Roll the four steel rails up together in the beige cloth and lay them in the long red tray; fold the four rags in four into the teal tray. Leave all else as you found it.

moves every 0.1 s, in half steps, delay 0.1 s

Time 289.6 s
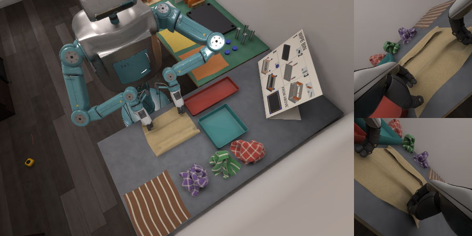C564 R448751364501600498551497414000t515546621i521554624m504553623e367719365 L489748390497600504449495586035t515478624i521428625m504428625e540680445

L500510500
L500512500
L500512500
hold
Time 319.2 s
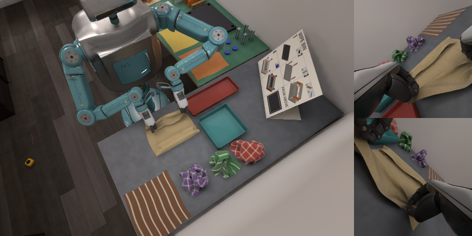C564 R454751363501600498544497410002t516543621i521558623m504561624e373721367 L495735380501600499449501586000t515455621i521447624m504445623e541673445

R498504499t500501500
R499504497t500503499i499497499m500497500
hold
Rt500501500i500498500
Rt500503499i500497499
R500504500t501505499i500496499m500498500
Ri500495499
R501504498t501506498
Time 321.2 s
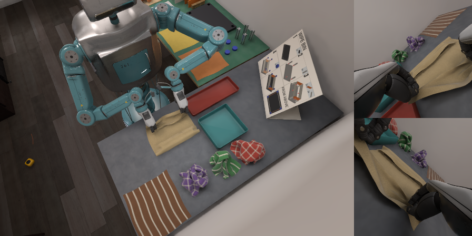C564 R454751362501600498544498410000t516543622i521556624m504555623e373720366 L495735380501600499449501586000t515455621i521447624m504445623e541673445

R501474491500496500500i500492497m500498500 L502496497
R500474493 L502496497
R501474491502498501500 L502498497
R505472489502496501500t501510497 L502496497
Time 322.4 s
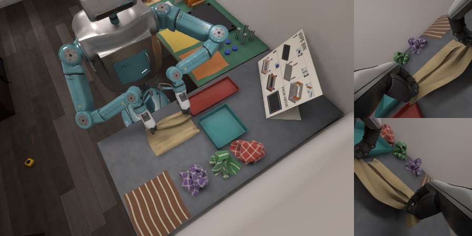C564 R457732352500600500550500413000t516543623i521557625m504553623e379712358 L498731376500600500449500586000t515455621i521447624m504445623e541670444

R522476464503498502500 L522482464503500502500
R523478463505500503500 L524482461505500503500e496480488
R523482460505500503500 L525482459505500503500
R523484460505500503500 L525484459505500503500
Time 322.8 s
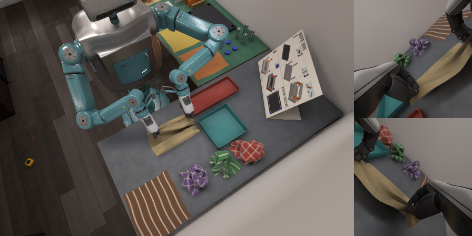C564 R462727343497600504551505414000t516543623i520557625m504553623e385706354 L503727367498600504449495586000t515455621i521447624m504445623e540665441

R524490461505500503500 L524490461505500503500
R525494459505500503500 L527496460505500503500
R525500459503500502500 L525500459505500503500
R524504461504500500500 L524504461503500502500
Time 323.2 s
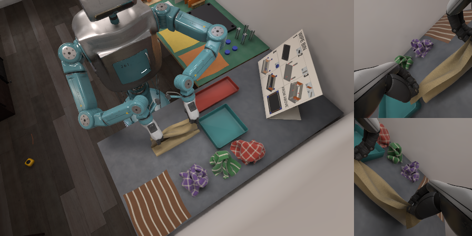C564 R468725334495600508551510414000t516543623i520557625m504553623e390701352 L509725359495600508449490586000t515455621i521447624m504445623e538665437

R523506463504500500500 L523506463503500502500
R523506463503500502500 L525508464503500502500
R521510466503500502500 L521512466503500502500e485500479
R518516471503500502500 L518516471503500502500
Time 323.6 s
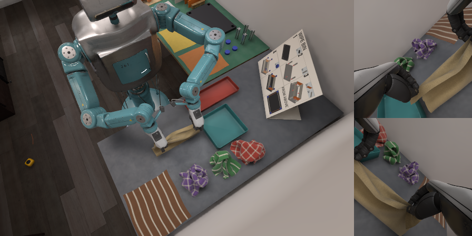C564 R472726327493599511551513415000t516543623i520557625m504553623e394699352 L513726352494599511450487585000t515455621i521447624m504445623e535666433

R516518475 L516518475
R516520477502500501500 L515520476502500501500
R515522476 L516522477
R514522478 L514522478
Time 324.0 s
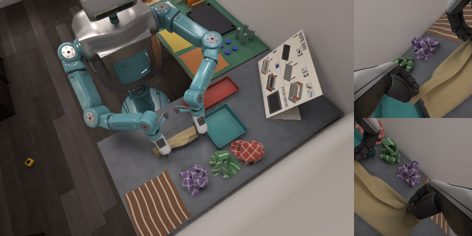C564 R476730321492599514550516415000t516543623i520557625m504553623e399696353 L517730345492599514450484585000t515455621i521447624m504445623e531668428

R514522478502500501500 L514522478502500501500
R513520480 L513520480
R508512486 L508512486
hold
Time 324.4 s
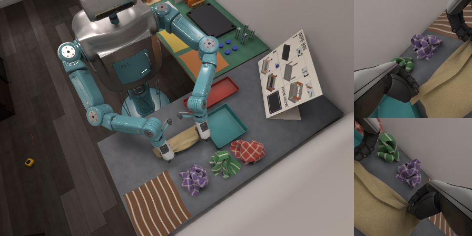C564 R479735316491598515550518415000t516543623i520557625m504553623e403695354 L520735341491598515450483585000t515455621i521447624m504445623e528670425

L500500500
R500500500
hold
hold
hold
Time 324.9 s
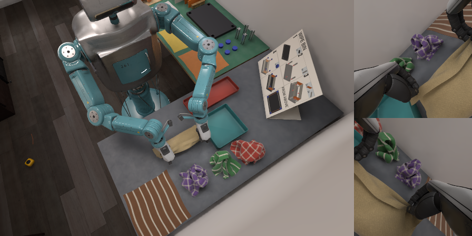C564 R479735316491599515550517415000t516543623i520557625m504553623e403695354 L520735341492599515450483585000t515455621i521447624m504445623e528671425

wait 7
R502508497 L502508497
R504518493498500499500 L504518493498500499500
R507522493497500498500 L505522492497500498500
R505520492497500498500 L504520493497500498500
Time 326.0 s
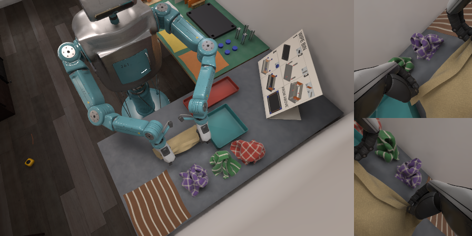C564 R480737315492599514550516415000t516543623i520557625m504553623e403695354 L521737340492599514450484585000t515455621i521447624m504445623e527672425

R504520493495500497500 L503520495497500498500
R503522495495500497500 L502522497495500497500
R502522497493500496500 L502524497493500496500
R500522500493500496500 L501522498492500495500
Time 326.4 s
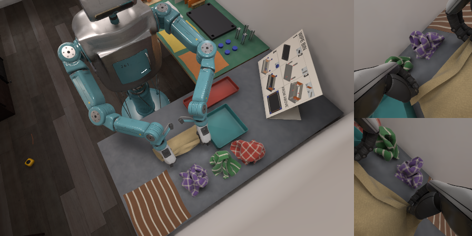C564 R481742314494599510551512415000t516543623i520557625m504553623e403698355 L521743338494599510450488586000t515455621i521447624m504445623e527675425

R498524503492500495500 L499522502492500495500
R498522503490500494500e480516502 L497522505490500496500e508506510
R497522505490500494500e478518501 L496522507489500495500
R496518507490500494500 L496520507490500494500
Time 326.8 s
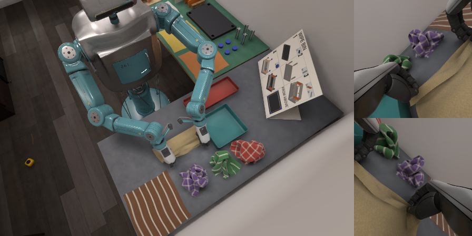C564 R480747314498600504551505414000t516543623i520557625m504553623e400701356 L521747339497600504449495586000t515455621i521447624m504445623e527677426

R496514507493500496500 L497514505493500496500
hold
hold
hold
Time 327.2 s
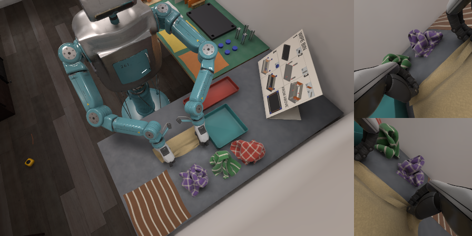C564 R480749315500600500551500414000t516543623i520557625m504553623e397704357 L521749339500600500449500586000t515455621i521447624m504445623e529678428

hold
hold
L499500502
hold
hold
R499500502
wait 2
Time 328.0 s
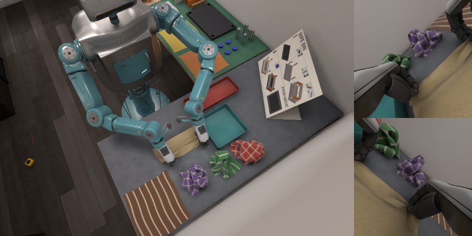C564 R480749315500600500551500414000t516543623i520557625m504553623e397704357 L521749339500600500449500586000t515455621i521447624m504445623e529678428

hold
R501498498t501510496m500499500 Lt502494498i500505498m500501500
Rt500503499i500495498m500501501 L501498498t501501501i500501500m500498501
R501498498t500494501i501501500m500506502 Lt500508503i500495501m500495502
R501498498t499491501i501502500 L499496497t500511503i500493501m500494502
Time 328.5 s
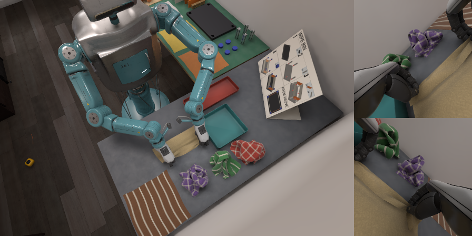C564 R480749315500600500551500414000t516543623i521557625m504554624e397704357 L521749339500600500449500586000t515456622i521446624m504445624e529678428

R502496497t499486501i501507500m500509501 L499496497t500513502i500491501m500493501
R501492498t500493501i500503500m500503500 L501492498t500506501i500497501m500498501
R501484498t500492500i500506500m500506500 L501484498t500508500i500494500m500494500
R501474498t500497500i500503500m500503500 L501474498t500502500i500498500m500498500
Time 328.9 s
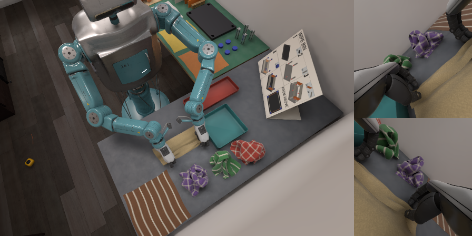C564 R480747314500600500551500414015t515532624i521562625m504562625e397703356 L521747339500600500449500586014t515468624i521438626m504438626e529678428

R500468500t500493500i500507500m500507500 L500468500t500507500i500493500m500493500
R499468502t500498500i500503500m500503500 L499468502t500502500i500498500m500499500
R496474507t500493500i500507500m500507500 L496474507t500507500i500494500m500494500
R494480513t500497500i500502500m500502500 L493480512t500502500i500499500m500499500
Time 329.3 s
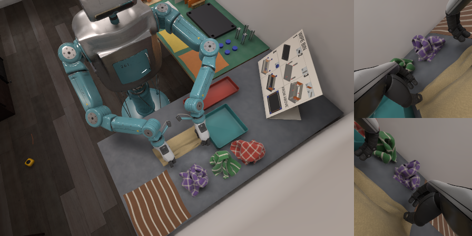C564 R480741314500600500551500414026t515527624i521567625m504567625e397702355 L521741339500600500449500586025t515473624i521433625m504433625e530675428

R491486518t500492500i500507500m500507500 L488484516t500507500i500493500m500493500
R490488520t500497500i500502500m500502500 L484488518t501502500i500498500m500498500e509486508
R487490520t500493500i500507500m500507500 L485490521t501507500i500493500m500493500
R488490523t500498500i500502500m500502500 L485490521t500502500i500499500m500499500
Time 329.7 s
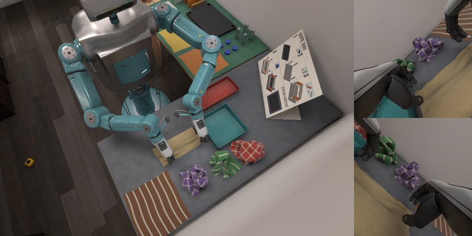C564 R478737319500600500551500414038t515520624i521573625m504573625e394703355 L518738343500600500449500586036t515478624i521428625m504428625e533672431

R488490523t500493500i500507500m500507500 L485490521t500507500i500494500m500494500
R489490521t500498500i500502500m500502500 L483490520t500502500i500499500m500499500
R489492521t500493500i500507500m500507500 L483490520t500507500i500493500m500493500
R489492521t501494500i500506500m500506500 L486492519t500508500i500492500m500492500
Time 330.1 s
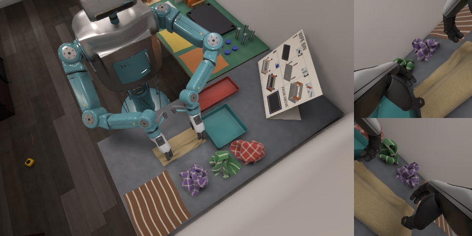C564 R475735324500600500551500414049t515515624i521579625m504579625e392704355 L514735348500600500449500586045t515483624i521423626m504423626e535671433

R494494513 L492496514
hold
R500500500
Rt500499500
R501502503t500498500i500502500m500501500 L497502501t500502500i500498500m500498500
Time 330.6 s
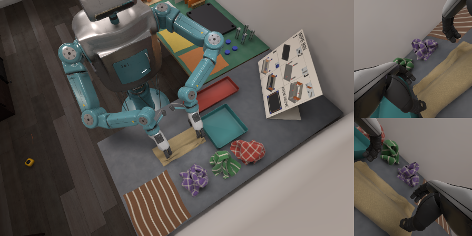C564 R474735325500600500551500414059t515510624i522584625m504584625e391704355 L513735349500600500449500586060t515490624i521416626m504416626e535671434

R500510514503502495500m500502500 L488510504497500505500
R500522526507502488500e480518506 L479522508494500510500t500502500i500498500m500498500
R497526531508500486500t500498500i500502500m500503500 L478526510492502514500t500502500i500498500m500498500
R496526528507500488500t500499500i500501500m500501500 L479526511493502512500t500501500i500499500m500499500
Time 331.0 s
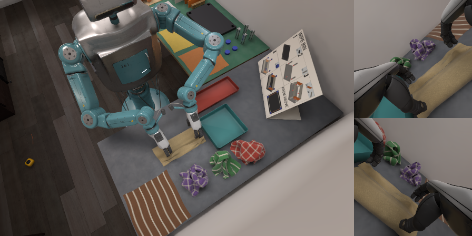C564 R474738330507600504550500414063t515508624i522586625m504586625e388708356 L509739351494600496450500586064t515492624i521414626m504414625e536674436

R499528521505500492500 L483528508495500508500
R497530512t500501500i500499500m500499500 L490530505
R497528505 L496528502499500502500t500495500i500502500m500502500
R498526503 L499526502t500499500i500501500m500501500e497506498
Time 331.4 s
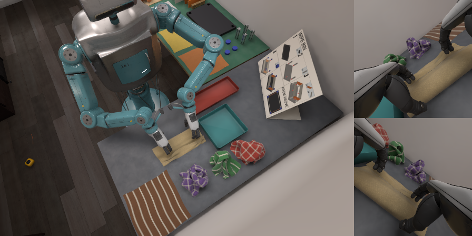C564 R474744333510599506550500414063t515508624i522586625m504586625e385711359 L507745352490599494450500586064t515492624i521414626m504414625e536678438

R499522502 L499520502t500496500i500502500m500502500
R500518500 L500516500t500501500i499500500m501500500
R500516500 L500516500i499500500
R500514500 L500516500i500499500
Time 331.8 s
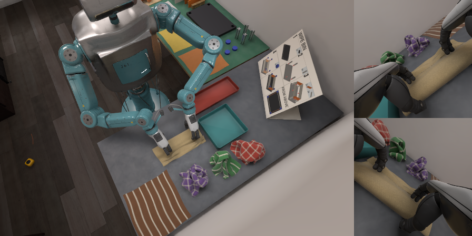C564 R474748334510599506550500414063t515508624i522586625m504586625e384713360 L507748352490599494450500587061t515491625i521415626m504415626e535680437

hold
R500502500 L500502500i501500500m499500500
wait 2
Rt500502500i500498500 Lt500499500i500501500m500501500
Rt500507500i499495500m501498500 Lt500494500i499504500m500502500
Rt500503500i500496500m500496500 Lt500497500i500504500m500504500
